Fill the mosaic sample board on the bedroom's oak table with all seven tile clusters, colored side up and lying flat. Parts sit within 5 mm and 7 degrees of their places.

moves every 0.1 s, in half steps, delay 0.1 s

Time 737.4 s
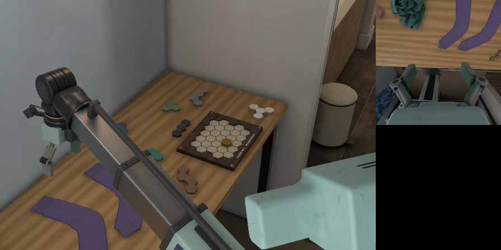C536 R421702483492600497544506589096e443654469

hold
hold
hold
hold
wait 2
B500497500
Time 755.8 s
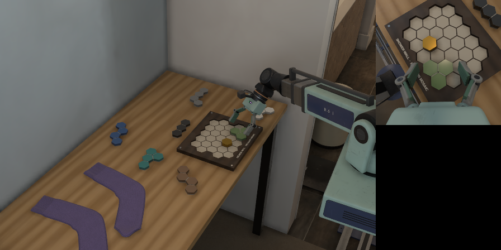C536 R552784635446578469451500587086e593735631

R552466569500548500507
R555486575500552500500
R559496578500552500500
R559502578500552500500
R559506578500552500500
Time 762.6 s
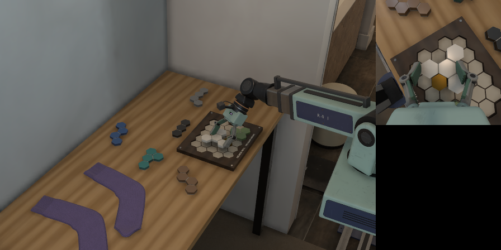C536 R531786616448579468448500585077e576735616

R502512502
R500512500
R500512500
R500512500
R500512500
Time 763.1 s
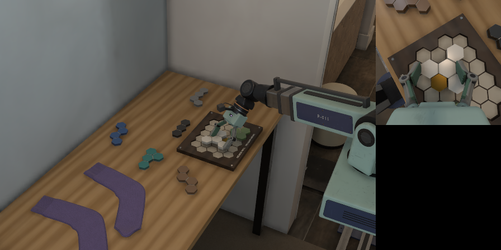C536 R531788616448579468448500585077e576737616

R500512500
R500510500
R500508500
R500506500
hold
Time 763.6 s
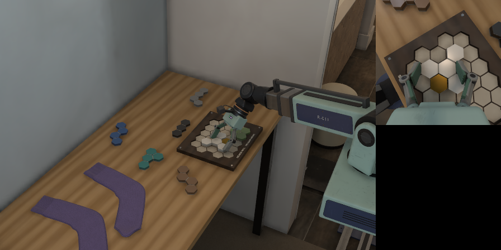C536 R531791616448579468448500585077e576739616

hold
hold
R500500500500500500510
R500500500500500500508
hold
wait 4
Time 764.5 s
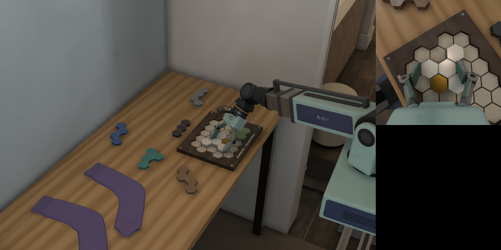C536 R531791616448579468448500585080e576739616

hold
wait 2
R500484500
R499466496
R488440484500506500500
R475428468500514500500
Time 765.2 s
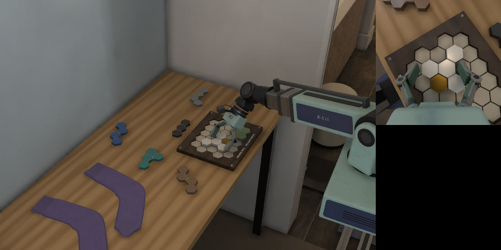C536 R531789616448579468448500585085e576738616

R452436442500526500500
R435456421500536500508
R423480405500544502500
R418494401500546502500
R416502398500546502500
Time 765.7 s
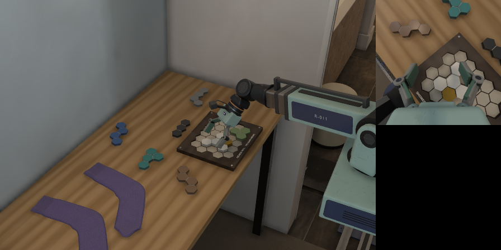C536 R522779605443579478464500593093e572728601

R416508398500546502500
R420512403500544502500
R427514410500542502500
R440516426500534502500
R456518445500524502500
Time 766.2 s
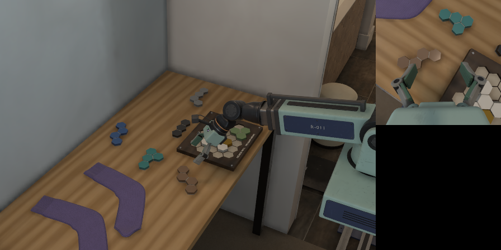C536 R506780585439579497494500600093e562730576

R475514468500514502500
hold
hold
hold
hold
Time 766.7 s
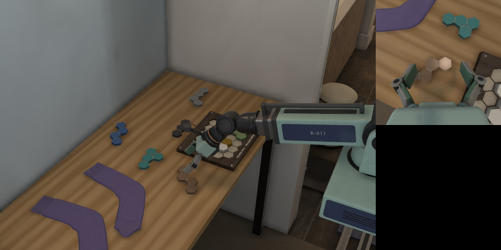C536 R500783578438579504506500600093e557732567

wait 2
R492510501
R484522502
R478536501
R478544501500502500500
R486544500
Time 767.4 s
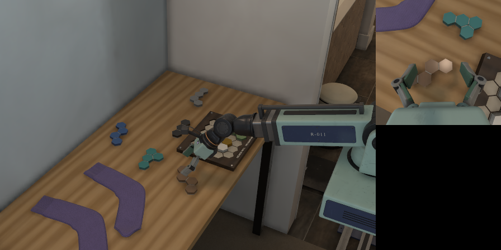C536 R498786578438579503506500600093e556734567

R492538501
R498530500
R500522500
R500516500
hold
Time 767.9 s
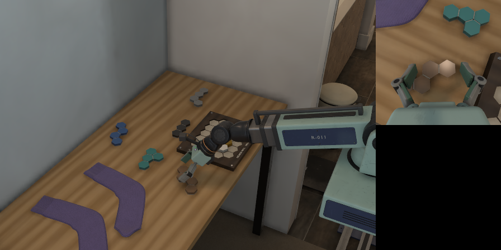C536 R496793578438579504506500600093e553740567

hold
hold
hold
R500500500500500500472
hold
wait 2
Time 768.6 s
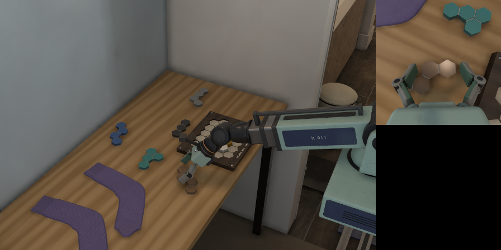C536 R496794578438579504506500600087e553741567

hold
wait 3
R500482500
R502462502500498500500
R506432515500492500500
R513416532500484500500
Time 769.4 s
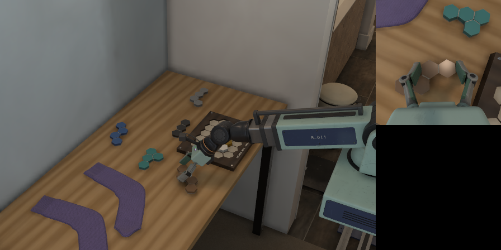C536 R496792578438579504506500600077e553739567

R524424558500474500500
R532444580500464500500
R538468595500456500500
R539484603500452500500
R541494603500452502500
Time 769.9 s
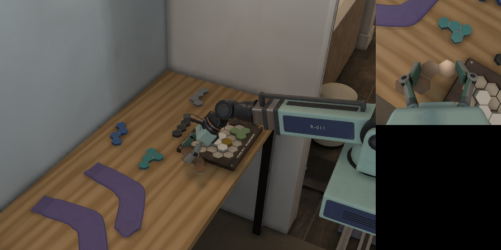C536 R501779590439579493488500599077e557729582

R541502603500452502500
R542514599500454500500
R539524593500458500500
R528536569500468500500
R518542543500480500500
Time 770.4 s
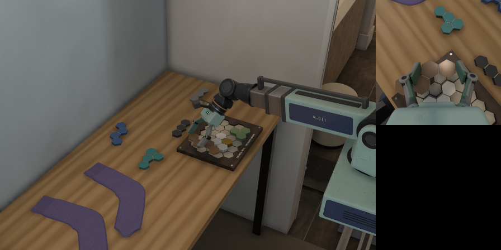C536 R509780610444578473456500590077e559730609

R507534519
hold
hold
R502500500500500498500
hold
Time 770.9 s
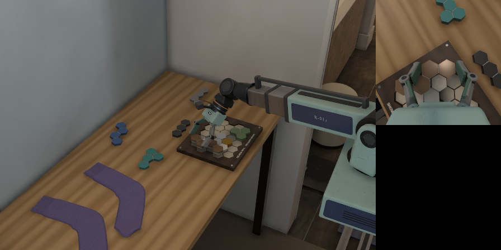C536 R511786616446578468449500586077e559735617

hold
R500500498
hold
hold
hold
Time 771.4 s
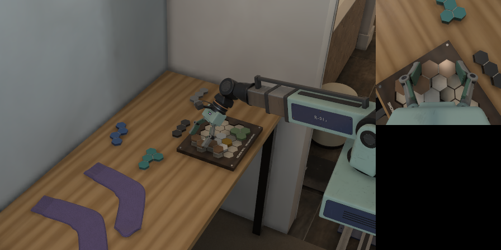C536 R511786615447579468449500586077e559735616

hold
R500504500
R500508498500498500500
R500512498
R500512500
R500512500
R500512500
